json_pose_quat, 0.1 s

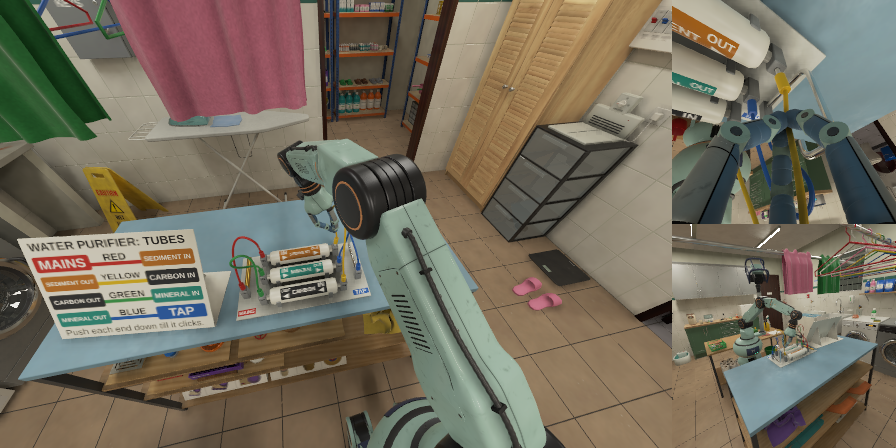R 549 105 150, -20 -34 -92, 14 -94 32, 0, tips 0 -4 147, 6 5 148, -9 2 148. Base. Head -12 46. Camera 50 194 687, 68 -14 -72, -20 -98 0
{"arm": {"position": [0.549, 0.105, 0.150], "rotation": [0.169, 0.978, 0.051, -0.109], "gripper": 0.000, "thumb": [0.000, -0.004, 0.147], "index": [0.006, 0.005, 0.148], "middle": [-0.009, 0.002, 0.148]}, "base": [0.000, 0.000, 0.000], "head": [-0.201, 0.800]}

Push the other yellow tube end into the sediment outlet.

{"arm": {"position": [0.550, 0.105, 0.156], "rotation": [0.156, 0.979, 0.062, -0.113], "gripper": 0.017, "thumb": [0.000, 0.012, 0.137], "index": [-0.017, -0.010, 0.131], "middle": [0.015, -0.009, 0.132]}}
